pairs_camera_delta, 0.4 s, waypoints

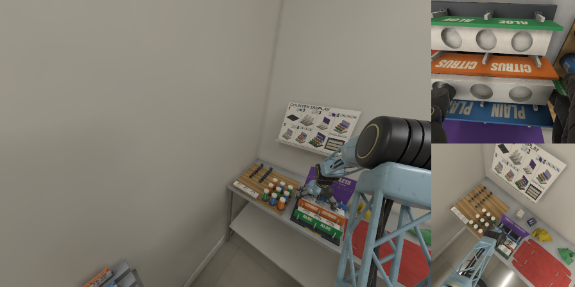R 609 345 875, 24 74 63, -76 -25 59, 142, tips 0 -85 176, 30 99 175, 0 80 179, -30 102 174. Base. Camera 854, 0 -89 -46

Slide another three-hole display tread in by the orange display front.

position x=+0 y=+9 z=+4 rotation rx=+0.0 ry=+0.0 rz=-0.1 grip=-14 thumb thumb_x=+0 thumb_y=+11 thumb_z=+3 index index_x=+0 index_y=+0 index_z=+0 middle middle_x=+0 middle_y=-16 middle_z=+3 ring ring_x=+0 ring_y=+6 ring_z=-4 | base forward=+0 left=+0 turn_left=+0.0
